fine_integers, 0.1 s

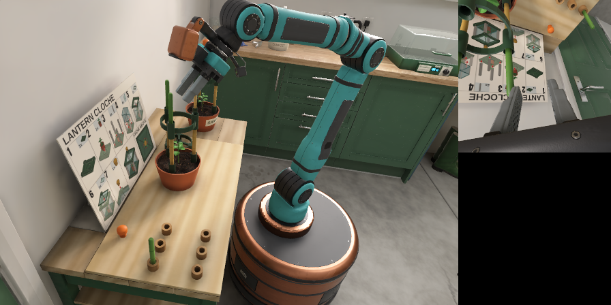R 465 341 362, 50 39 -77, -62 79 0, 36. Camera 282 994 675, 7 -81 -58, -98 -15 10
46511,34126,36179,-8070,23384,2867,3559

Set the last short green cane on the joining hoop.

44544,39823,32610,-8902,23146,3172,3559
